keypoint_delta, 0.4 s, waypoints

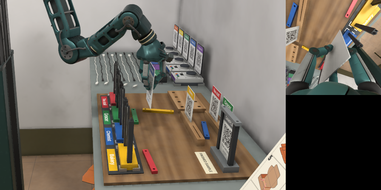R 44 418 1169, 1 100 0, -99 1 -15, 0, tips 0 -9 153, 6 4 152, -6 4 152. Base. Camera 633, 2 36 93, 100 -5 0

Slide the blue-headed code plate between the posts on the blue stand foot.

R412461499507501500489500497t500519489i481489486m519489486 B500500500
